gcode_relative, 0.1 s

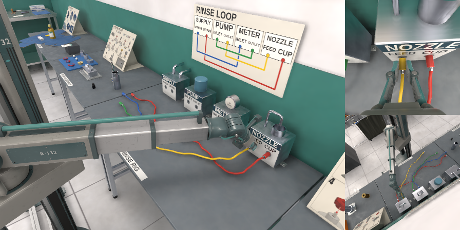R 625 724 67, 19 63 -75, 96 -29 0, 16. Base. Camera 800 -62 726, -50 66 -56, 79 61 0

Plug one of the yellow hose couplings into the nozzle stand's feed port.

G91 G1 X1.2 Y2.2 Z0.2 A0.0 B0.0 C0.0 S0.5
